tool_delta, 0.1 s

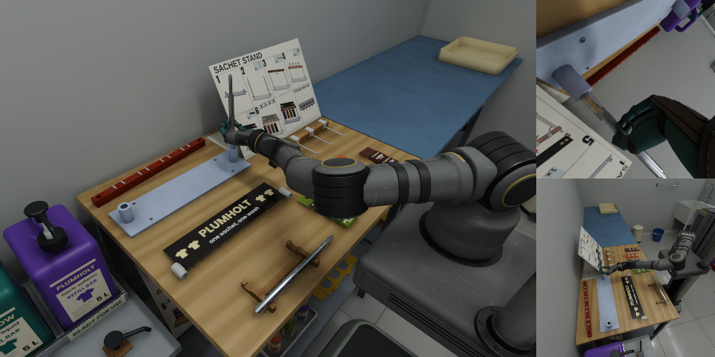R -84 494 850, -23 2 97, -97 2 -23, 11, tips 13 27 104, 18 50 105, 4 51 106. Base. Camera 628, 3 63 78, 100 -4 0

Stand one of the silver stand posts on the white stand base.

R504500499500500500489t499510497i499494498m500497499
